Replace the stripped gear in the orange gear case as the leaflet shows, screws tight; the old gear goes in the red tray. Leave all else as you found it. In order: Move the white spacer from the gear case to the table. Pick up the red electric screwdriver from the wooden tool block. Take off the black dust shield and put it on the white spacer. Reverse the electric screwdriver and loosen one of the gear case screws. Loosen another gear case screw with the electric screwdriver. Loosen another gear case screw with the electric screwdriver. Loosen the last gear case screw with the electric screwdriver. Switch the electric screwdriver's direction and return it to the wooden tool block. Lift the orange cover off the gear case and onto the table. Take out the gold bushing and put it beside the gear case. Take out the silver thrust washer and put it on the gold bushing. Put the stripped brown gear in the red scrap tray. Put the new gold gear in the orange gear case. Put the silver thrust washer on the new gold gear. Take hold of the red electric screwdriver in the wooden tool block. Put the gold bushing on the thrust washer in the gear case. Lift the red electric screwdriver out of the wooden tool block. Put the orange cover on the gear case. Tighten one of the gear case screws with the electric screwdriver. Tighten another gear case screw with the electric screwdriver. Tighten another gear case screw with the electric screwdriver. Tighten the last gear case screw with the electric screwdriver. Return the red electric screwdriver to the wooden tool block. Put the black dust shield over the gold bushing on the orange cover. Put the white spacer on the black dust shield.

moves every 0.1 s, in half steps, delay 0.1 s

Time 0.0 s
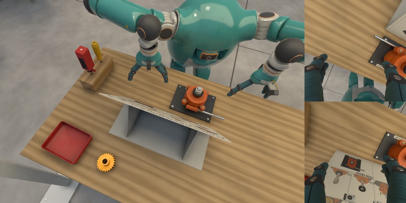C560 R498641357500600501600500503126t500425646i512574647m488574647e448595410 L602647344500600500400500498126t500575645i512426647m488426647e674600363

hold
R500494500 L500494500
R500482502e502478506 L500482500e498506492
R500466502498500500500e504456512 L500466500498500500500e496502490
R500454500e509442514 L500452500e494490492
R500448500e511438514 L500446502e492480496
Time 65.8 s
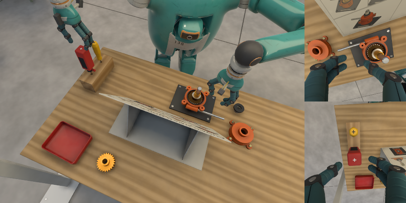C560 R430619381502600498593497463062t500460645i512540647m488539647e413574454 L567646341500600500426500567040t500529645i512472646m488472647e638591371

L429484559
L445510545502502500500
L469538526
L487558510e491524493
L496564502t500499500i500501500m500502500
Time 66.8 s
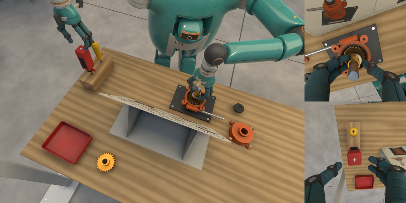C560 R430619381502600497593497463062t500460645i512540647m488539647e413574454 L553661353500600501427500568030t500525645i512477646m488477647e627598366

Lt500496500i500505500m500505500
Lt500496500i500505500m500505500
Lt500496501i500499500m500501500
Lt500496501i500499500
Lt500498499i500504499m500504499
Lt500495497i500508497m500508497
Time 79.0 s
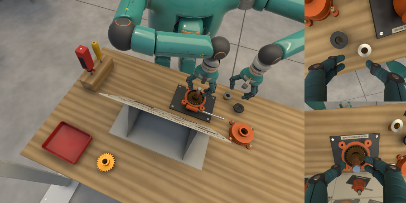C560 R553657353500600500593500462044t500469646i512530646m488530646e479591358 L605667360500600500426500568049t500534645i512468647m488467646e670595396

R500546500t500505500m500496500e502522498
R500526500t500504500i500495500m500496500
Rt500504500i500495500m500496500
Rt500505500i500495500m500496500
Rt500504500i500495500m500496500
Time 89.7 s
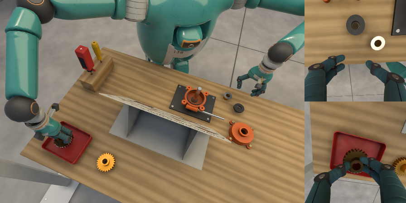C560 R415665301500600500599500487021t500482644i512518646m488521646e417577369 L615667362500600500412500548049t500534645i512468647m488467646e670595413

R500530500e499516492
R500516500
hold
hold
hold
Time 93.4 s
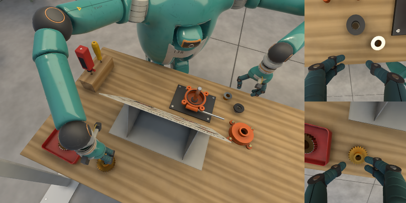C560 R457661282500600500599500487043t500469645i512530646m488530646e435577349 L615667362500600500412500548049t500534645i512468647m488467646e670595413

hold
hold
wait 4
R498502500
hold
R500500500
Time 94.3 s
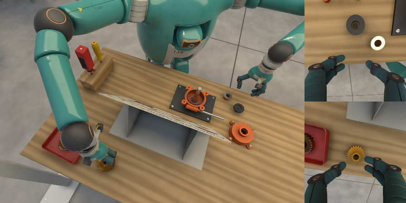C560 R457661281500600500599500487043t500469645i512530646m488530646e435578348 L615667362500600500412500548049t500534645i512468647m488467646e670595413

hold
hold
Re508488497
Re515478496
Re517474496
Re517478494
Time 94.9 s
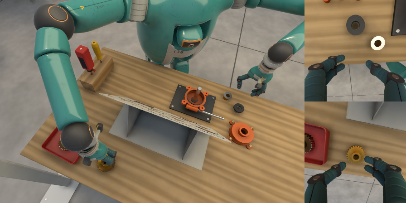C560 R457661281500600500599500487043t500469645i512530646m488530646e437575348 L615667362500600500412500548049t500534645i512468647m488467646e670595413

Re519476494
Re521476492
Re525478493 Le502498500
hold
hold
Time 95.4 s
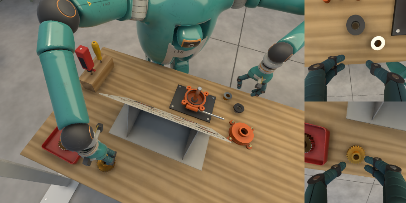C560 R457662281500600500599500487043t500469645i512530646m488530646e443569347 L615667363500600500412500548049t500534645i512468647m488467646e670594413

hold
hold
hold
R502504500
R502520500
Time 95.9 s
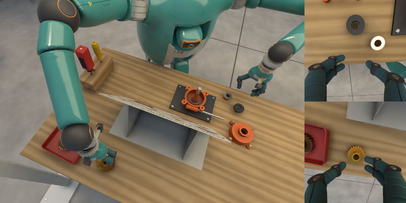C560 R457661281500600500599500487043t500469645i512530646m488530646e443569347 L615667362500600500412500548049t500534645i512468647m488467646e670594413

R500536500e497522492
R500546500e493532491 Le500504500
R498548500500502500500t500503500i500496500m500496500e491536493
R500540500t500504500e493532493
R500534502i500496500m500496500e493528495
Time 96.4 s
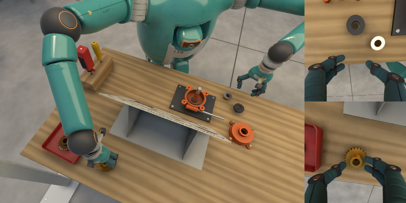C560 R457670281500600500599500486042t500470645i512529646m488529646e442575345 L615667362500600500412500548049t500534645i512468647m488467646e670595413

R500516498t500504500i500496500m500496500
Rt500504500i500496500m500496500
Ri500496500m500496500
Rt500504500i500496500m500496500
Rt500504500i500496500m500496500
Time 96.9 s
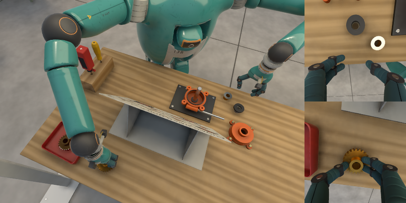C560 R457675281500600500599500486029t500476645i512523646m488523646e441578344 L615667362500600500412500548049t500534645i512468647m488467646e670595413

Ri500496500m500501500
Rt500499500i500500501m500499500
Rt500510496i500492497m500491497
R500496502t500520492i500484494m500482494
R500474502t500518493i500486495m500485495e485498510
R504444502t500520492i500485495m500483494e476490519
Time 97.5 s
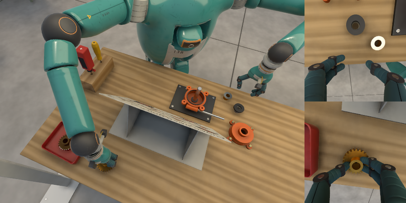C560 R457674282500600500599501486022t500480644i512519646m488521646e441578344 L615667362500600500412500548049t500534645i512468647m488467646e670595413

R511416505t500522490i500483494m500481493e477476523
R521400511t500525488i500481492m500479492
R525394513t500527486i500479491m500477491
R526396515
R526398517
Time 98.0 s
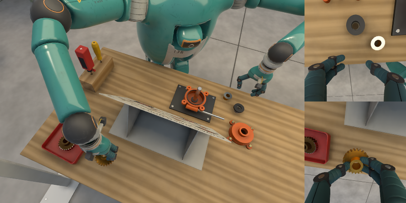C560 R461651284500600500599500486021t500481644i512519646m488520646e435572350 L615667362500600500412500548049t500534645i512468647m488467646e670595413

R526398517e500466516
R526400517e507464513
R528400517502498498500e508466513
R532402520e511470509
R538404523e513470508
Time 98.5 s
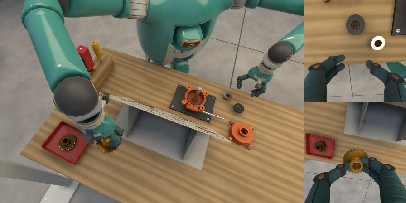C560 R469623288500600500599500486021t500481644i512519646m488520646e435563355 L615667362500600500412500548049t500534645i512468647m488467646e670595413

R547412528e515470508
R558424535e519468506
R573446543e520472504
R583466550e520476502
R586484553e522478501
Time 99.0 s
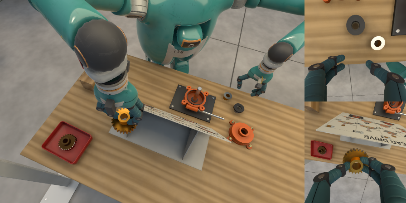C560 R482605296500600500599500486021t500481644i512519646m488520646e439555357 L615667362500600500412500548049t500534645i512468647m488467646e670595413

R588494553e526478499
R590496555e531478496
R590498555e535478494
R588502553e537478494
R588512553e543480491
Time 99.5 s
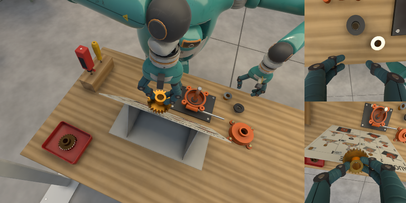C560 R509603312500600500599500486021t500481644i512519646m488520646e447549357 L615667362500600500412500548049t500534645i512468647m488467646e670595413

R585526550e546484489
R579540548m500476490e546490487
R571554545e546496483
R564564540e547500481
R560570537e551504480
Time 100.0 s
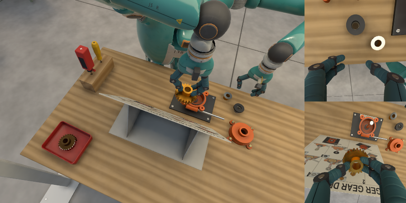C560 R529613325499600500599501486021t500481644i512519646m488520646e460545353 L615667362500600500412500548049t500534645i512468647m488467646e670595413

R560574535e557510477
R560570535e561510479
R556564533e560510483
R543552527
R528534519
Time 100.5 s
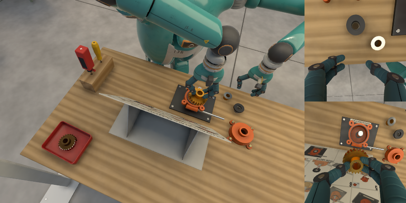C560 R547634335499600500599501487021t500481644i512519646m488520646e477547347 L615667362500600500412500548049t500534645i512468647m488467646e670595413

R515514510
hold
hold
hold
R500498500 B498502495
B493507482
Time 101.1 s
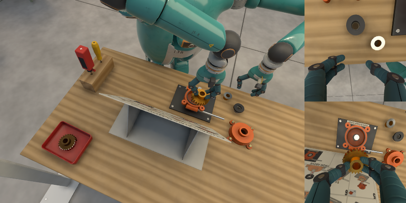C560 R549638337500600500599500486021t500481644i512519646m488520646e481549346 L615667362500600500412500548049t500534645i512468647m488467646e670595413

B487514464
B483521450
B480524443
B480524443
B483519452
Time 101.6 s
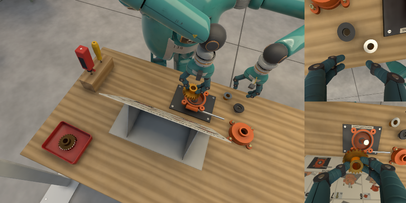C560 R540638345500600500596500472021t500481644i512519646m488520646e474549364 L609667361500600500420500560049t500534645i512468647m488467646e670595403

B489512468
B496505487
hold
hold
hold
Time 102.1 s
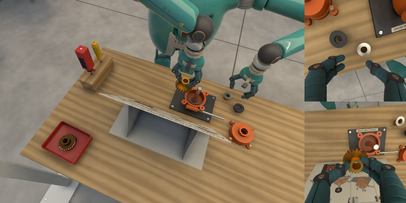C560 R535638352500600500593500463021t500481644i512519646m488520646e471549377 L605667361500600500426500568049t500534645i512468647m488467646e670595396

hold
hold
hold
hold
R520494501
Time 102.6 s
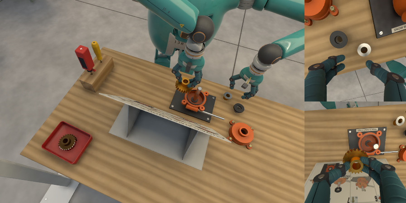C560 R535638351500600500593500463021t500481644i512519646m488520646e471549377 L605667360500600500426500567049t500534645i512468647m488467646e670595396

R543490505
R561488504
R569490503e561500490
R561500504e557504491
R547512504e545506492
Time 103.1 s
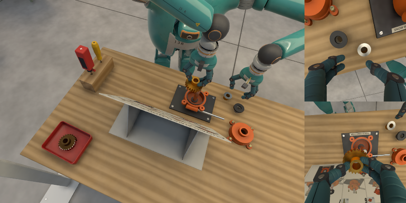C560 R545636352500600500593500463021t500481644i512519646m488520646e481549374 L605667360500600500426500567049t500534645i512468647m488467646e670595396

R525522503e527512491
R510522501e513508494
R502516500e505510493
R500502500
hold
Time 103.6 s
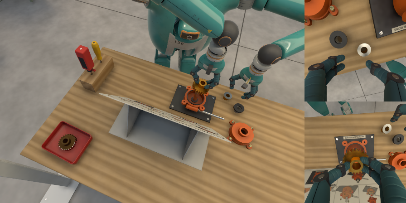C560 R553641353500600500593500463021t500481644i512519646m488520646e488551372 L605667360500600500426500567049t500534645i512468647m488467646e670595396

hold
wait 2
R498500500
R496502502
R496506502t500526487i500479492m500475489
R500506500
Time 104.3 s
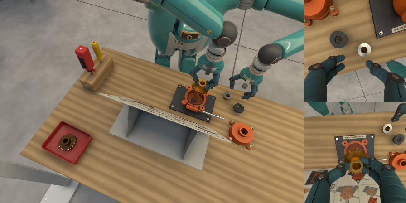C560 R553642353500600500593500463021t500481644i512519646m488520646e488552372 L605667360500600500426500567049t500534645i512468647m488467646e670595396

R500508500
R500506500e504498501
R500508500e506498501
R500506502
hold
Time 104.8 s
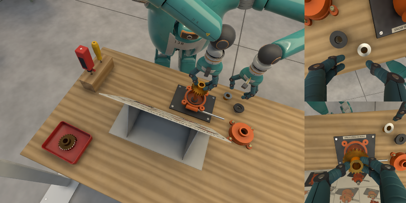C560 R553645353500600500593500463021t500481644i512519646m488520646e489552372 L605667360500600500426500567049t500534645i512468647m488467646e670595396

hold
hold
R498518500
R498536500
R498544502
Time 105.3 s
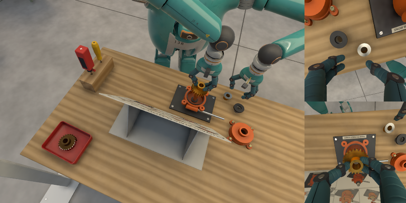C560 R553646353500600500593500463021t500481644i512519646m488520646e489553371 L605667360500600500426500567049t500534645i512468647m488467646e670595396

R498546502
R500546502e517520490
R498546500e519522490
R498542500e513520490
R498534500e509520491
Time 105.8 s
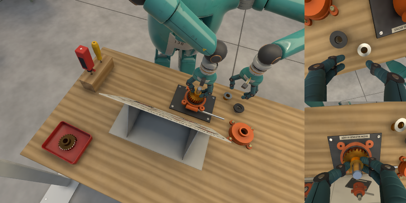C560 R553660353500600500593500463021t500481644i512519646m488520646e492559368 L605667360500600500426500567049t500534645i512468647m488467646e670595396

R498520502e507512495
Re504502500
hold
hold
hold
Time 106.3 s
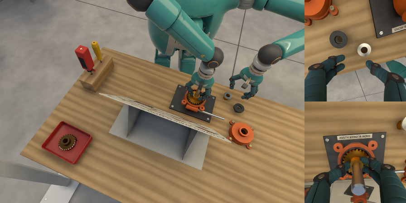C560 R553666353500600500593500463021t500481644i512519646m488520646e494562366 L605667360500600500426500567049t500534645i512468647m488467646e670595396

R498498500
R500502500502500502500
R500506500
R498506502
R500498500
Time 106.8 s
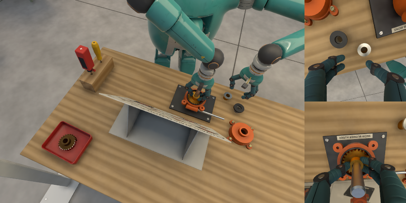C560 R553666353500600501593501463021t500481644i512519646m488520646e494563366 L605667360500600500426500567049t500534645i512468647m488467646e670595396

hold
hold
R498498500
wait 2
R498498500500502500500t500521491i500483494m500480492 L480488499
R498500500500504500500t500508497i500493498m500492497 L460480499
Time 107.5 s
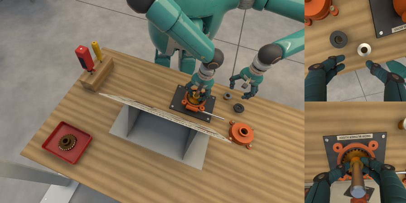C560 R553666353500600501593500463021t500481644i512519646m488520646e494563366 L605667360500600500426500567049t500534645i512468647m488467646e670595396

Rt500499500i500501500m500501500 L458480499
Rt500498500i500502500m500502500 L466484498
Rt500497500i500503500m500502500 L480490499
R500496500t500500499i500499500m500499500
R500474500t500496500i500504500m500503500
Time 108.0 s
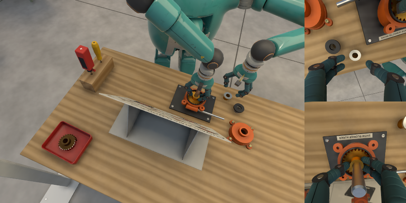C560 R553666353500600501592500461027t500479644i512522647m488523646e494563366 L596662360500600500426500567049t500534645i512468647m488467646e665595390

R500450500500498500500t500487501i500514500m500514500 L500498500
R500432502500496500500t500481501i500521499m500519500
R500424502i500515500m500514500e482460518
R494424503i500507500e481458525
R486426504
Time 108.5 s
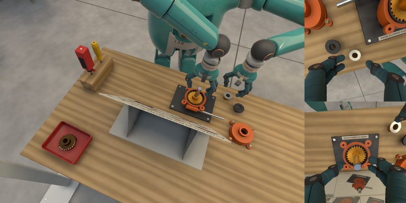C560 R553653353500600501593500463060t500462645i512539646m488539646e490557369 L596662360500600500426500567049t500534645i512468647m488467646e665594390

R459448511
R431456515t500499501
R410470519e413476531
R404478520e410480537
R402480522e406488542
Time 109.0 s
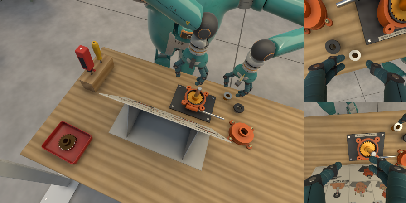C560 R536637357500600500593500463065t500459646i512541647m488541646e474548376 L596662360500600500426500567049t500534645i512468647m488467646e665595390

R402482522500502502500e405498544
R402480522e406500552
R402482522e406508556
R402480522
R402480522e403540561
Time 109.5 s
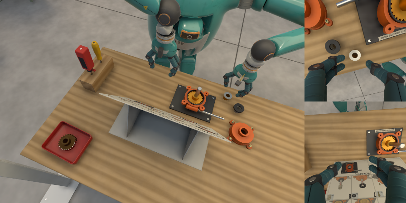C560 R509632363500600500593500462065t500459646i512541647m488541646e447548390 L596662360500600500426500567049t500534645i512468647m488467646e665595390

R402480522
R400480521
R404480522
R404480522
R402480522
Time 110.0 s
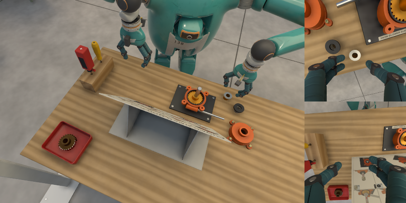C560 R482627369500600500593500462065t500459646i512541647m488541646e422560410 L596662360500600500426500567049t500534645i512468647m488467646e665595390

R400480521
R400480521
R402480520498500502500
R400482523
R400486523
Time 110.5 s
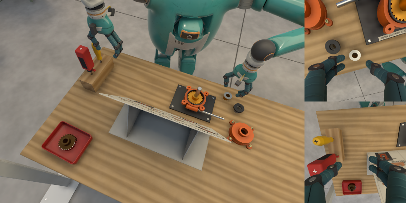C560 R455621376501600500593499462065t500459646i512541647m488541646e410578431 L596662360500600500426500567049t500534645i512468647m488467646e665595390

R404488520e494528561
R409492517e499512555
R427494515e501504542
R449496510e503498528
R472498505500502502500
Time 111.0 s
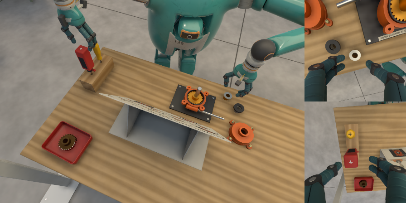C560 R432619381500600500593499462065t500459646i512541647m488541646e409586447 L596662360500600500426500567049t500534645i512468647m488467646e665594390

hold
hold
hold
hold
hold
R501526496500498500500e501492508 L498520502
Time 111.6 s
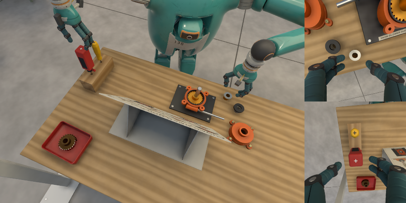C560 R430619381500600500592500461065t500459646i512541647m488541646e409586449 L596662360500600500426500567049t500534645i512468647m488467646e665595390

R501552494500496500500e503490512 L499538504
R500566496 L500548502
R500572498500500500500 L502550502t500496500i500505500m500504500
R500574500 L500540500500498500500m500505500
R500574500t500504500i500496500m500496500 L500532500t500495500i500505500
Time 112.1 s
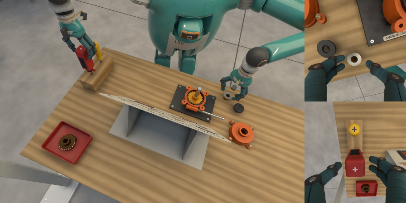C560 R430633381500600500593500463065t500459646i512541647m488541646e409584452 L596672360500600500426500567048t500533645i512468647m488468646e664600389

R500562500t500505500i500495500m500495500e500502502 L500518500t500496500i500505500m500505500
R500546500t500505500i500495500m500495500e498508502 Lt500496500i500506500m500504500
R500524500t500505500i500495500m500495500e500504500 L500500500t500496500m500504500
Rt500505500i500495500m500495500 Lt500496500i500506500m500504500
R500500500t500505500i500495500m500495500 Lt500501500i500501499m500504500
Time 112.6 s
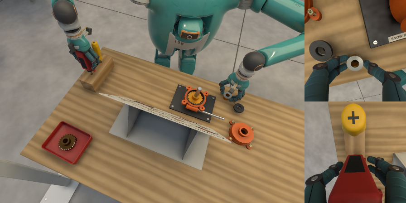C560 R430647381500600500593500463054t500464646i512536647m488536646e409585452 L596676360500600500426500567035t500527645i512476647m488475646e664602389

Rt500506500i500495500m500495500 Lt500498500i500503499m500501500
Rt500506500i500495500m500495500 Lt500493498i500505498m500503499
Rt500506500i500495500m500495500 Lt500488497i500508498m500506498
Rt500506500i500495500m500495500 Lm500507498
Rt500502499i500499500m500499500 Lt500489497i500509498m500508498
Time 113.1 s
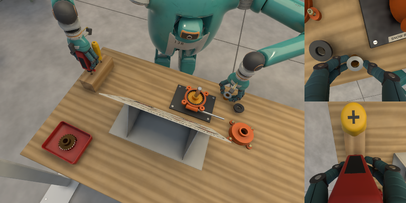C560 R430647381500600500593500463040t500472646i512529647m488529647e409585453 L596676361500600500426500567032t500526645i512477646m488476646e664602389

Rt500513496i500491498m500491498
Rt500525490i500481494m500482495
Rt500533485i500474491m500475491
Rt500531486
Rt500531486i500473491m500474491 L500496500
L498476498
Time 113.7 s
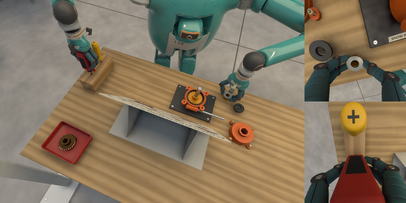C560 R430647381500600500593500463035t500475645i512528647m488527646e409585453 L596676360500600500426500567031t500525645i512477647m488476646e664602389

L492452499
L473438495
L455436494e468468470
L436436490
L424434485
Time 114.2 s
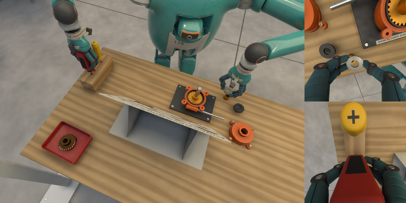C560 R430647381500600500593500463035t500475645i512527647m488527646e409585453 L592665360500600500426500567031t500525645i512477647m488476646e661596386

L420434486500502500500
L418434486
L413444485
L409456485
L416478486
